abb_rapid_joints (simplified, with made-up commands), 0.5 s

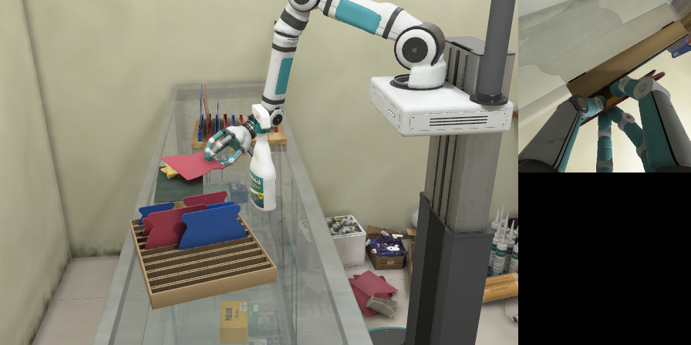R joints 31 62 105 -67 -61 14, 654 -122 65, 79 46 -40, 35 19 92, 3, tips 0 -9 147, 28 -13 147, 6 8 144, -6 8 145, -26 -13 147. Torso joints 967. Base. Camera 590 1445 696, -5 -92 -40, -100 7 -2
MoveAbsJ [31.1,61.6,105.2,-67.1,-60.8,13.7], v10, fine, tool0;
g_MoveTo 3.3;
Set_thumb [0.0,-9.1,146.9];
Set_index [28.0,-12.5,147.0];
Set_middle [5.5,8.1,144.1];
Set_ring [-5.8,8.3,144.5];
Set_little [-26.5,-13.0,147.1];
Set_torso [966.5];
Set_base [0.0,0.0,0.0];

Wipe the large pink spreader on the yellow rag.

MoveAbsJ [33.0,61.6,105.0,-83.9,-63.8,18.0], v150, fine, tool0;
g_MoveTo 0.0;
Set_thumb [0.0,0.5,142.1];
Set_index [31.6,-3.3,146.7];
Set_middle [-3.2,-2.8,135.4];
Set_ring [4.0,-2.9,135.4];
Set_little [-31.2,-2.4,147.1];
Set_base [0.0,0.1,0.0];
